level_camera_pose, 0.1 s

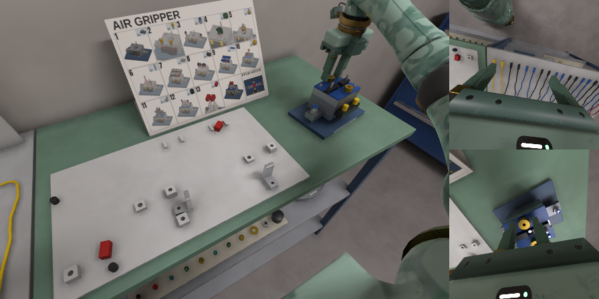R 305 332 574, -2 100 0, 93 2 37, 34. L -447 194 -116, 0 100 0, -88 0 -48, 110. Base. Head -29 49. Camera 1317, 0 75 66, 100 0 0
R576583394498600500593502537034 L388549221500600500412500452110 B500500500 E500500

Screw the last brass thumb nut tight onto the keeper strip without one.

R576583394498600500593502537000
